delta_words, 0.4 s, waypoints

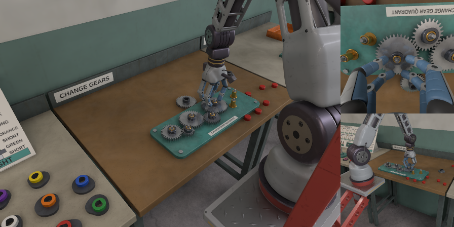R 159 562 800, 0 100 0, -76 0 -65, 36, tips 19 -26 146, 18 26 146, -18 16 144, -18 -14 143. Base. Camera 608, 0 62 78, 100 0 0

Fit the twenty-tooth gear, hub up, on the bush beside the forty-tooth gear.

R right 11 up 30 away 28 ccw 1 open 1t500500500i500501500m500509502r500490502 B500500500
